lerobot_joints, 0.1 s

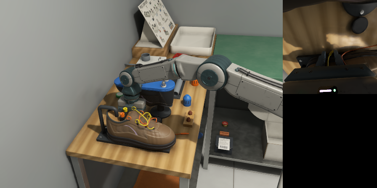R joints 1 72 5 41 2 70 73, 761 33 33, -4 12 -99, -96 -29 1, 28. Torso joints 560. Camera 184 746 786, 49 -68 -55, -83 -55 -6
{"j1.pos": 1.3, "j2.pos": 71.7, "j3.pos": 5.3, "j4.pos": 40.9, "j5.pos": 2.2, "j6.pos": 69.8, "j7.pos": 72.6, "grip.pos": 25, "t1.pos": 559.8}

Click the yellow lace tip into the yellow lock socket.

{"j1.pos": 1.3, "j2.pos": 71.9, "j3.pos": 5.2, "j4.pos": 40.6, "j5.pos": 2.2, "j6.pos": 70.1, "j7.pos": 72.7, "grip.pos": 6, "t1.pos": 559.8}
